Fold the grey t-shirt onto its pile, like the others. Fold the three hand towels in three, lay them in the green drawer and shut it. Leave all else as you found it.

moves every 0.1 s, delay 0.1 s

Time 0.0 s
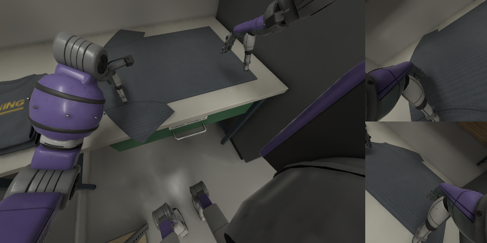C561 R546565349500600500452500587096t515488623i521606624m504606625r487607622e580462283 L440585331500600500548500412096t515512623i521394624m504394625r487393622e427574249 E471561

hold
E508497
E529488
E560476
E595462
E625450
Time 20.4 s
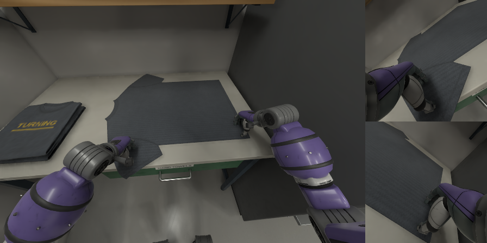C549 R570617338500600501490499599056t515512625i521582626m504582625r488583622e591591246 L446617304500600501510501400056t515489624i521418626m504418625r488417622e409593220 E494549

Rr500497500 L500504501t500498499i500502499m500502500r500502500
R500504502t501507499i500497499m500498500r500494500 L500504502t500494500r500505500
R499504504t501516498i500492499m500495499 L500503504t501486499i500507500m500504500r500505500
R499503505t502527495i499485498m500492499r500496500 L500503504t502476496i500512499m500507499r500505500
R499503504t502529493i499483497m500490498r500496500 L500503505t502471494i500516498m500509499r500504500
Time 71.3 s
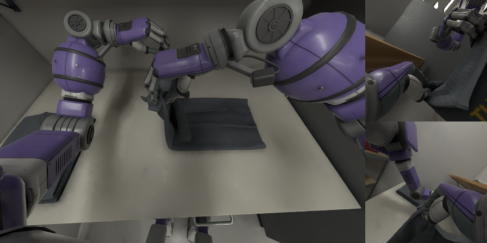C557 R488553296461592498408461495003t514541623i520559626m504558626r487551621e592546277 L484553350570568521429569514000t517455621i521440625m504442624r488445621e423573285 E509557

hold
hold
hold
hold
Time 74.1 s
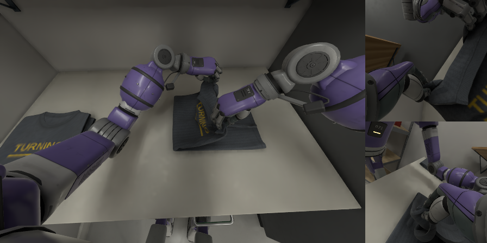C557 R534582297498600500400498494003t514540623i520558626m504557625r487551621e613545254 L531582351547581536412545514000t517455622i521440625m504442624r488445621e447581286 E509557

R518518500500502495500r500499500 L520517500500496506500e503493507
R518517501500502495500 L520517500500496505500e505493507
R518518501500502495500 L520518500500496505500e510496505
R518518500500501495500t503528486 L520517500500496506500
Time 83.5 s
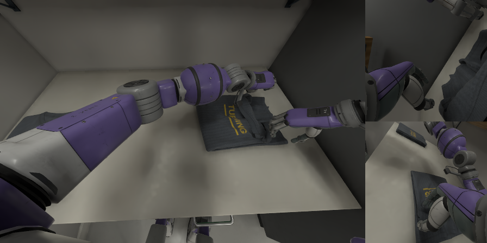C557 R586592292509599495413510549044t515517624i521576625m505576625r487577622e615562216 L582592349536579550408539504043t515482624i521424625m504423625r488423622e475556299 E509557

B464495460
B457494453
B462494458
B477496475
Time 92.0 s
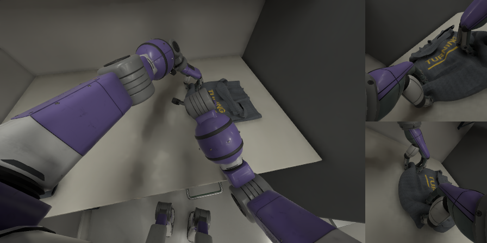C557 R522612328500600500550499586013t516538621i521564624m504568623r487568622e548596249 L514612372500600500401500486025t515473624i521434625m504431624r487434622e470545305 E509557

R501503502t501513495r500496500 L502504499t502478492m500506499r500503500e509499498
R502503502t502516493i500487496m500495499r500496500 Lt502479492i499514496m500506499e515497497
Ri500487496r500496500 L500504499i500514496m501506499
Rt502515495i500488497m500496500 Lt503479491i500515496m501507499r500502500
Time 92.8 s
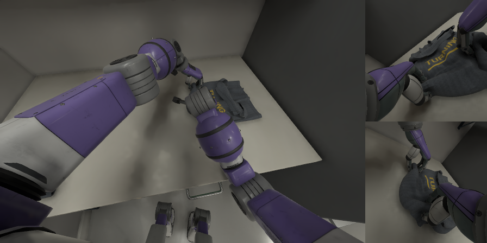C557 R523612329500600500550500586007t516540621i521561624m504562624r487563622e548596250 L515612372500600500401500486012t516464622i521437624m504436624r487439622e473544304 E509557

Rt500505499i500494499 Lt501488496i499510498m500504499
Rt500503499i500496499 Lt501489497i500509498r500502500
Rt499502500i500497500m500500501 Lt500491497i500507498m500503499
Rt499501500i500498500m500501501 Lt500492498i500506498
Rt499500501 Lt500493499i500505499m500502500
Rt499500501i500499500r500497500 Lt500494499e497499502
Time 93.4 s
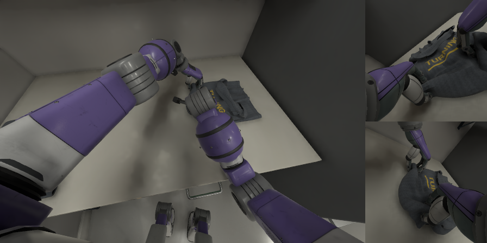C557 R523612329500600501550499586010t516536623i521560625m504562624r488561622e548596250 L515612372500600500401500486014t516466623i521438625m504436625r487441622e472544304 E509557

Rt499500501
Rt499500500r500497500 Lt500494498r500502500
Rr500497499 Lt500495499i500503499
Rr500497499 Lt500497499m500501500
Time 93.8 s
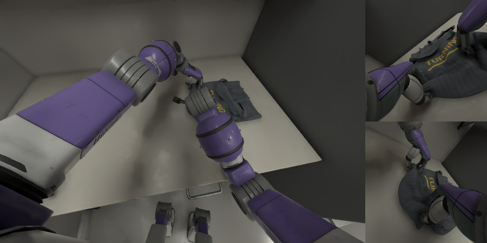C557 R523612329500600501550499586011t516535624i521560625m504562624r488559623e548596250 L515612372501600500401501486015t515468624i521438625m504436625r487441622e471544304 E509557

Rt499500500 Li500502500e496501501
Lt500497499
L499505499
hold
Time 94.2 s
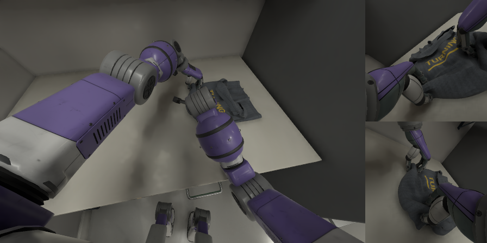C557 R523612329500600501550499586012t516535624i521560625m504562624r487558622e548596250 L515612372501600500401501486017t515469624i521438625m504436625r487442622e471544305 E509557

Rt500503500i500498500m500500501 Lt500493499i500504499m500502500
Rt500506498i500496499m500499500 L500504500t501487497i500507498m500504499
R501504501t500510497i500494499m500498500 Lt502479493i499512496m500506498e500509498
Rt501517494i500490497m500496499r500497499 L500504499t503470488i499517494m500508497
Rt502523491i500487495m500494498 Lt503471487i499517493m500509496
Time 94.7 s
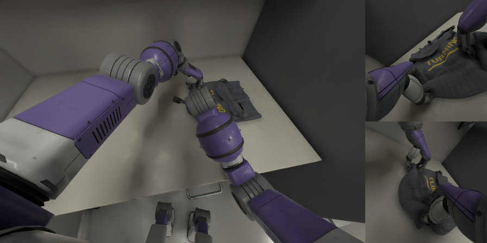C557 R523612329500600500550499586010t516536624i521559625m504561624r487558622e548596250 L515612372500600501401500486014t516467624i521439625m504437625r487442622e471545304 E509557

Rt503528487i499484493m500493497 Lm501508497
Rt503528487 Lt503472488i499518493m501508497r500502499
Rt503528487
Ri500483493 L500504500m500509497
Rt503528487r501496499
Rm501494498 Le500497500
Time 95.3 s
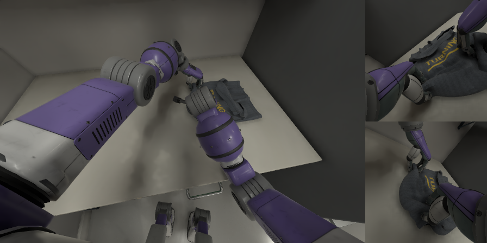C557 R523612329500600500550500586006t516538623i520559625m503559624r487558622e548596250 L515612372500600500401500486011t516464623i520439625m504438625r487443622e471546304 E509557

hold
Rr501494498
hold
Rm500494497
hold
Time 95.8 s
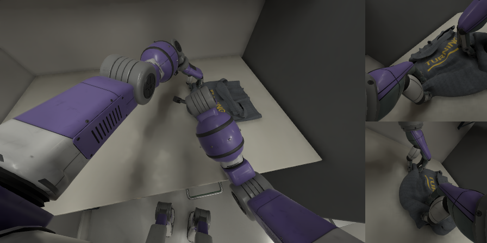C557 R523612329500600500550500586006t516537624i521558625m504558624r488557622e548596250 L515612372500600500401500486011t516464624i520439625m504438625r487443622e471545304 E509557

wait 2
R501501500 L500501501e498508498
R501498499 L499497500e496520495
R501494499 L499495499e494521494
R500491499 L499491500t503472487
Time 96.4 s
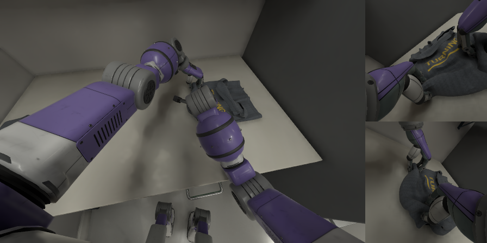C557 R523611329500600500550500586006t516537624i521559625m504558624r488557622e548596250 L515610372500600500401500486010t516464623i520438625m504438625r487443622e470548303 E509557

R500489498 L499490500i500519493
R500488498i499482493 L500488500
R501486498 L500487500r501502500
R501485498t503529487 L501485500
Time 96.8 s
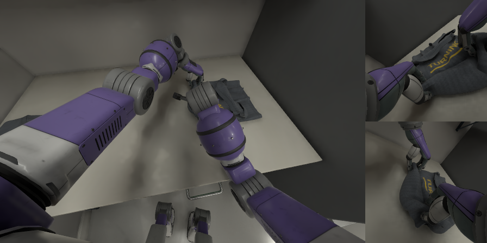C557 R523606328500600500550500586006t516538624i520559625m504558624r488556622e547595251 L515606372500600500401500486010t516463623i519438625m504439625r487443621e469552302 E509557

R502484497m501494498 L502483500e494499502
R503482497 L502482500i501520493m501508497
R503480497t503529486i500481492m501493497 L502480501
R503481498m500493497 L503481501
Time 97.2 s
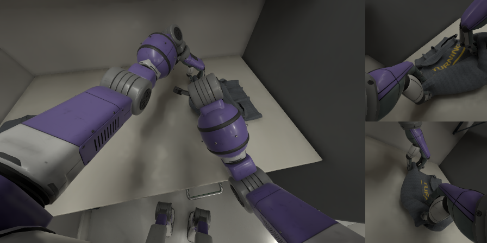C557 R524599327500600500550500586006t516538624i520559625m504558624r488556622e547594254 L516599372500600500401500486010t516463623i521438626m504439625r488444622e467552303 E509557

R502488498 L502487500m500509496
Lt502472487i498520492
hold
Lr500502500
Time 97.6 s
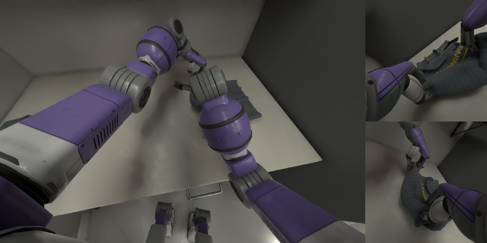C557 R525595326500600500550500586006t516538624i520559625m504558624r488556622e547592256 L516595372500600500401500486009t517464623i521438626m504439625r488444622e467551303 E509557

hold
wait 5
R505493499503498499500 L501493500501497497500
R510485498506495497500 L502485499502495493500
R513482498507494496500 L501482498502494492500
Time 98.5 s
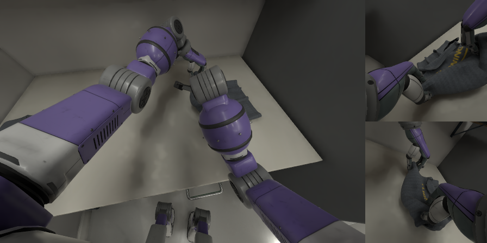C557 R525594326501600501549499587006t516538624i520559625m504558624r488556622e547592256 L517594372501600500401501484009t516464623i520438626m503440625r488444622e466552303 E509557

R513481499508494497500 L500482497502494492500
R513482499508494497500 L500482497502494492500
R512482499508494497500e519498498 L500482497502494491500
R511482499507494496500 L499482497502493491500e489514494
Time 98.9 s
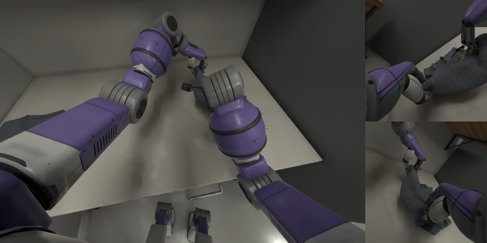C557 R531586326505599513541486590005t516538624i520559625m504558624r488556622e554593255 L517586371512599504404513477009t516463623i520438626m503440625r488444622e462560300 E509557

R511482499507494496500 L499483497502493492500e485512495
R510483500507494497500r500496498 L500484496502494492500e483510496
R511483500508494497500i500480492 L500483496502494492500e483509496
R511483501507493498500 L499483495502493493500e483509496
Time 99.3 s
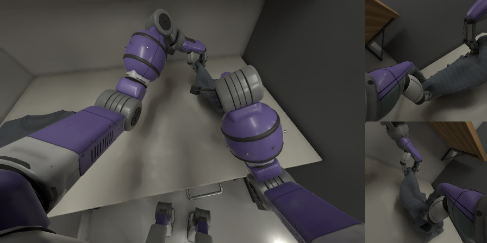C557 R535579326508597524532475591005t517539624i520560626m504558624r488556622e561592255 L518579370523597509409525468009t516463623i520438626m503440625r488444623e457565298 E509557

R511483501505492499500 L499483495502491494500e482508495
R509483501504491500500 L499483495503490495500e482507495
R510483501504491499500 L498483494503490496500e481506495
R510484502504491499500 L497485493503490496500e486507495
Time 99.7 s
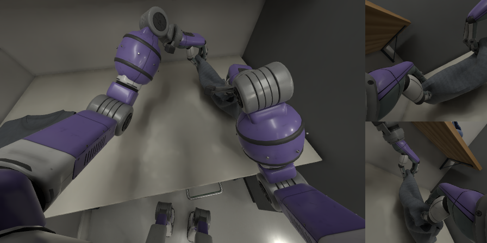C557 R539572327507594532522467592005t517539624i519560626m504558624r488555621e567590254 L518572368530594516415534459009t515463623i520438626m503440625r488444623e450568296 E509557

R510483503504491500500 L497483493503490495500
R510483502504491500500 L497484493503491495500
R509484502504492500500 L495484493503491496500
R509484503504491500500 L494484492503490496500
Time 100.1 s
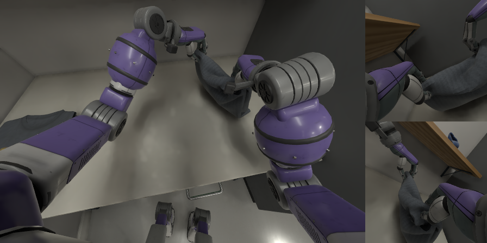C557 R543565328503592538509462592005t518539623i519560626m504558624r488555621e573588254 L517565365533591524424541449009t515463623i520438626m503439625r488444623e445571293 E509557

R509484503504491500500 L494484492503490496500
R509483503504491500500 L494484491503490495500
R508484503505491500500 L494484491503490495500
R508484504505491499500 L493485490503490496500
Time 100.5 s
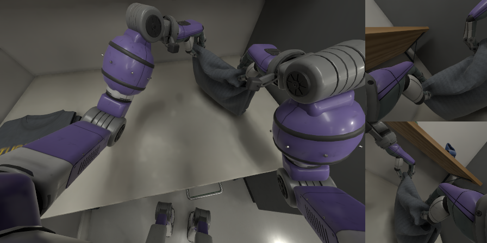C557 R547559329498590543498457590005t518539623i519560626m504558624r488554621e578586254 L514558362534588533434547441009t515463623i520438626m503439625r488443623e444575291 E509557

R507486504504492499500 L493485491502490496500
R505490503502495500500 L496490494
hold
L500500500
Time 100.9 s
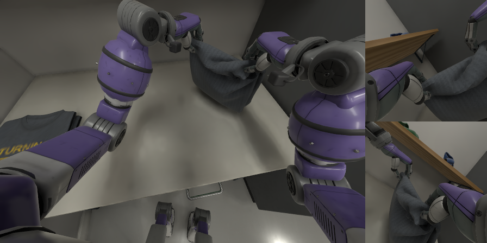C557 R549553331493588547488452587004t519540623i519560626m504557624r488554621e582584254 L512553359534585539445552435009t514463623i520438626m503439625r488443623e444577289 E509557

L500500500501500500500
hold
hold
hold
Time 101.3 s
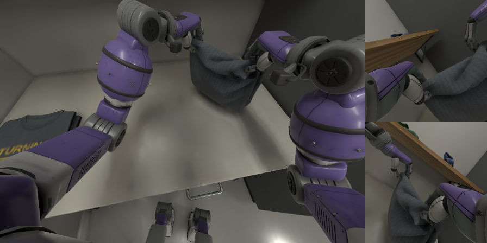C557 R549553331493588547488452587004t519540623i519560626m504557624r488554621e582584254 L512553359534585540445553435009t514463623i520438626m503439625r488443623e444577288 E509557

hold
R500497499 L499497500
R500490499501500500500e504490499 L500490500e497490501
R500482500e506480497 L500481500e496480500
R500475500e506472496 L500474499501499500500e495472499
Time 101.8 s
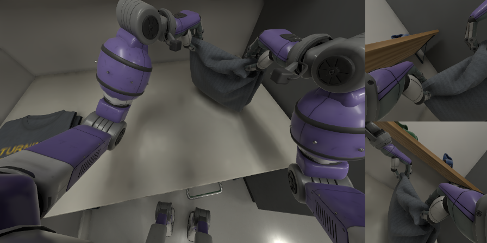C557 R549552331493587548488451587004t519540623i519560626m504557624r488554621e583584255 L512551360534585540445553436009t514463623i520438626m503439625r488443623e444578289 E509557

R500471499e504469499 L500471499e496470499
R500470499501500499500e503469498 L500469499501500500500e497468499
R500473500e502471495 L500473500e497470496
R500476499e502473493 L499476500e497472494
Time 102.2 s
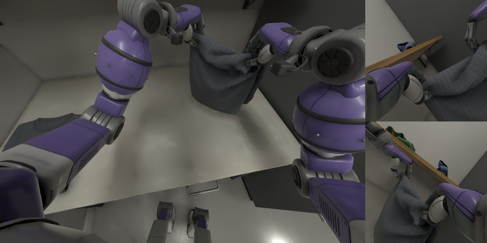C557 R550550335494587549488451586004t519540623i519560626m504557624r488554621e585582258 L512549363534585541445553436009t514463623i520438626m503439625r488443623e443575293 E509557

R500475499e501472493 L499475500e497471494
R499477499e501473491 L500476499501500499500e497472493
R499478500e500473490 L500478499e497472491
R500477500501500500500e500472488 L500477499e498470490
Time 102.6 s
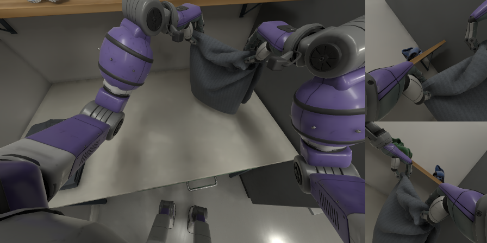C557 R550551340494587549487450586004t519540623i519560626m504557624r488554621e586581260 L513550368534584542445554436009t514463623i520438626m503439625r488443623e443574296 E509557

R501479500e500472487 L500480500e498469490
R501484500499500500500e499474487 L500484500e499471489
R500487500e498475485 L500487501499499500500e499471487
R500496501498500500500e498481485 L499496502r500504498e500477488
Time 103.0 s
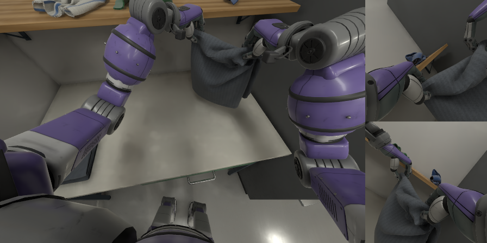C557 R552552348494587549488450586004t519540623i519560626m504557624r488554621e587580264 L514552376535584542445554437009t514463623i520438626m503439625r488444623e443572300 E509557

R500505502498500500500 L500507503498500500500e500491492
Le501499498
L499506503
R500496501
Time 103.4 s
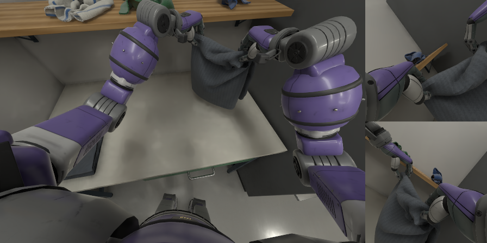C557 R553558353494588547488453587004t519540623i519560626m504557624r488554621e587579264 L515557381534585540445553436009t514463623i520438626m503440625r488445622e443570301 E509557

hold
hold
hold
hold
hold
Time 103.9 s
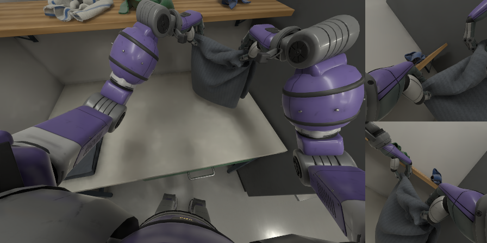C557 R553557353494588548488452587004t519540623i519560626m504557624r488554621e587579264 L515557381534585541445553436009t514463623i519438626m503440625r488445622e443571301 E509557

hold
hold
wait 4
R497500502500496500500 L493499498499496500500
R495502504500492500500 L488500494500492499500
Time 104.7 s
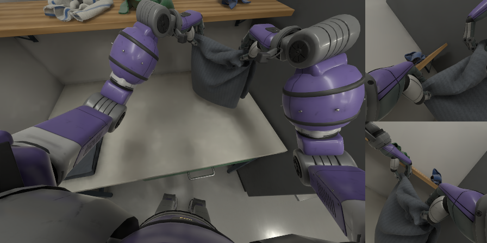C557 R553557353493588548487452587004t519540623i519560626m504557624r488554621e587579264 L515557381534585541445553436009t514463623i519438626m503440625r488445622e443571301 E509557

R494503504500490500500 L486501490500489499500
R494503503500490501500 L487501488500489499500t503479492i501517494m501506497
R494501503500490501500 L488501488500490499500t503484495i501514496m501505498r500503499
R494502504500490500500 L488503488501490500500t502488497i500511497m501504499r500502499
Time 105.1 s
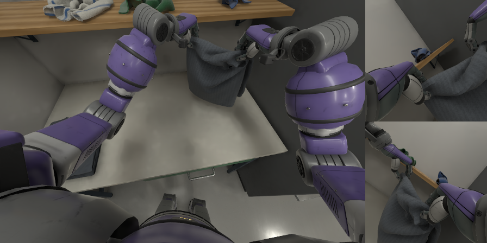C557 R550558354486588546476452584004t519540623i519560626m504557624r488554621e589578264 L509558377529585545455553428009t514463623i521438626m504439625r487445622e442575297 E509557

R494502504500490500500 L488503489501490500500t502487496r500503499
R494503503500490500500 L487503488501490500500i499511496m500505498
R494503503500490500500 L487502489501490499500t502485495i500512496r501504499
R494503503500489500500 L488502489501490500500r501503499
